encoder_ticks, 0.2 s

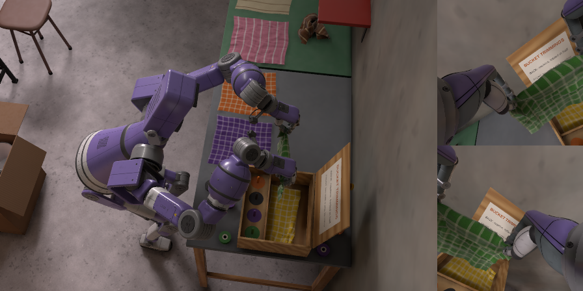R joints 150 37 -69 89 72 -96 48, 597 -149 1152, 18 0 -98, 98 0 18, 0, tips 15 30 124, 20 43 123, 4 45 125, -13 47 122. L joints 150 20 -68 83 66 -101 56, 596 34 1152, 17 0 -99, -99 0 -17, 0, tips 15 -32 124, 21 -46 124, 4 -45 125, -12 -47 122. Torso joints 268. Base. Camera 481 -859 2583, -7 49 -87, 99 14 -1
3759,2470,1262,3064,2864,955,2592,0,15,30,124,20,43,123,4,45,125,-13,47,122,3753,2270,1279,2988,2801,905,2690,0,15,-32,124,21,-46,124,4,-45,125,-12,-47,122,268,0,0,2048

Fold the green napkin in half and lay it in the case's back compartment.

3761,2527,1259,3068,2881,970,2545,0,16,39,122,20,42,123,4,44,124,-13,48,122,3759,2203,1270,2947,2783,907,2716,0,16,-39,122,20,-41,122,4,-44,123,-12,-47,122,268,0,0,2048
